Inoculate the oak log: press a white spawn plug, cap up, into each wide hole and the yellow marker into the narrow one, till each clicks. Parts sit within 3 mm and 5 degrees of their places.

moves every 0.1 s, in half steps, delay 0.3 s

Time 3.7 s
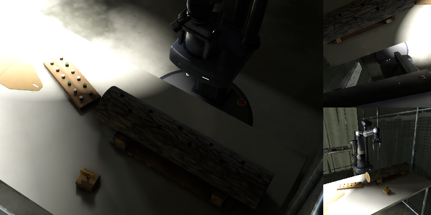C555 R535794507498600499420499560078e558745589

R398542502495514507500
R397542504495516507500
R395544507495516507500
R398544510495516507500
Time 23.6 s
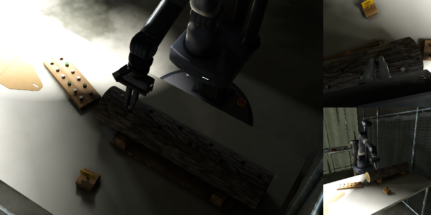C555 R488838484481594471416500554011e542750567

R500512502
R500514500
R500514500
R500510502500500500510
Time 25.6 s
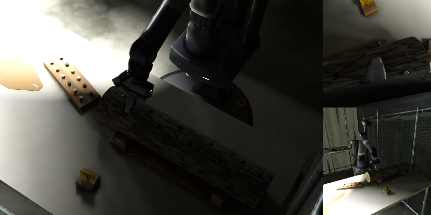C555 R488844483481594471416500554000e540752564

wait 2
R500512502
R498498502502500498524
R493480508
R483462518
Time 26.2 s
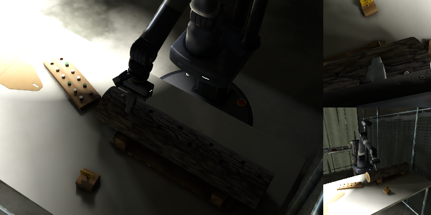C555 R488844483481593470416500554000e540752564

R462464539500506500500
R439476557500512500500
R427486567500518500500
R422490573500524500500
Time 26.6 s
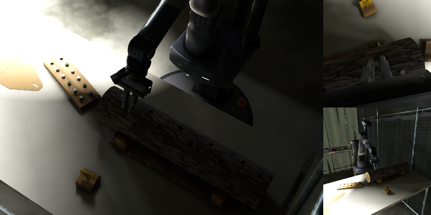C555 R486840485482594471416500554021e541751567

R422500573502526500500
R420508573502526500500
R420518573500526502500
R425526570500526502500
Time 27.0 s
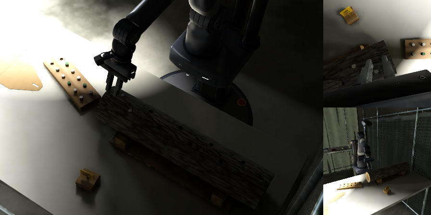C555 R471836499478594473424501565024e538750572

R425534570500526500500
R425536570500526500500
R425538570500526502500
R429538567500526502500
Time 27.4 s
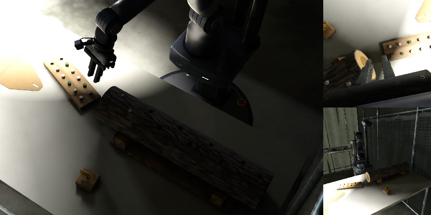C555 R454840515473594479438500578024e532751574

R427538567500526502500
R427538567500524500500
R427540567500522500500
R432542564502518502500
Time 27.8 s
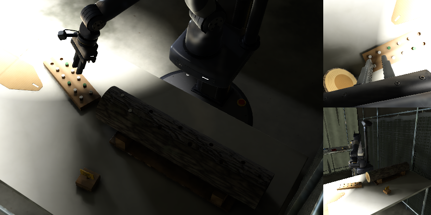C555 R438849530470594484455501589024e523754575

R441554556502510502500
R454560543
R473550524
R490534510
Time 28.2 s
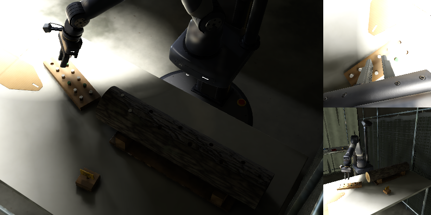C555 R422858545468594490470500595024e511760576

R500516502
hold
hold
hold
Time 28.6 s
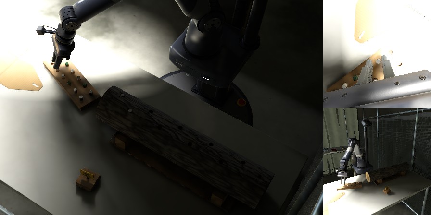C555 R416869552467594490471500596024e503766577

hold
hold
R502498500
R504498499
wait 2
R500498500
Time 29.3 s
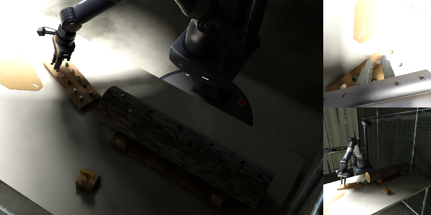C555 R416870551467594490471500596024e502766577

R500500500
R500504500
R502510502
R502518502
R500520500
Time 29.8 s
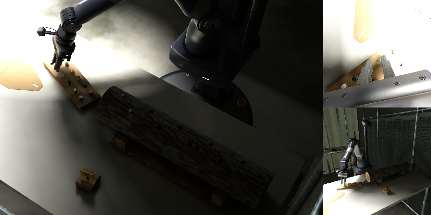C555 R416870551467594490471500596024e503766577

R500518500
R500514500
hold
hold
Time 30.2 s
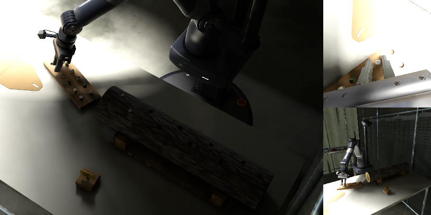C555 R416874551467594490471500596024e501767577

R502498502498502500476
hold
R500498502500500500500
R500498500
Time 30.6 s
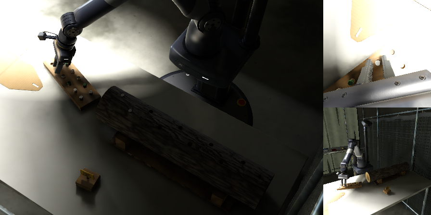C555 R416875551467594490471500596024e500768576

hold
hold
R502496502
R502484502
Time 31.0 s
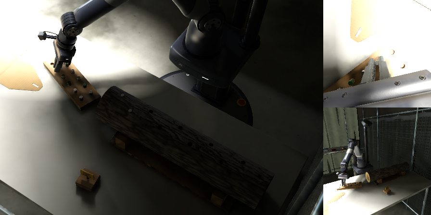C555 R416875551467594490472500596011e500768576

R504466499
R514440491500498500500
R532424479500494500500
R555424461500486500500
R573438449500478500500
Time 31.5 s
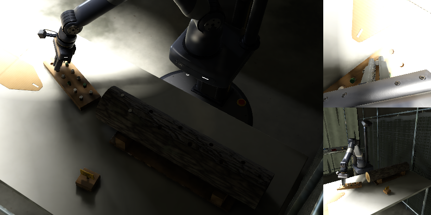C555 R416872551467594490472500596011e502767577

R582444443500474500500
R586448442500474498500
R583450441500474498500
R583450441500474498500
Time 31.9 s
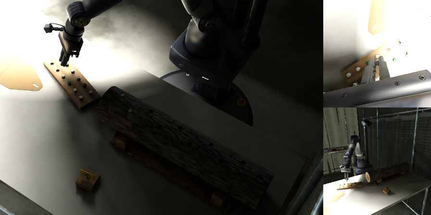C555 R427856543468594487462500593011e514758577

R584450443500474500500
R584450443500474500500
R583452441500474498500
R583454441500474498500
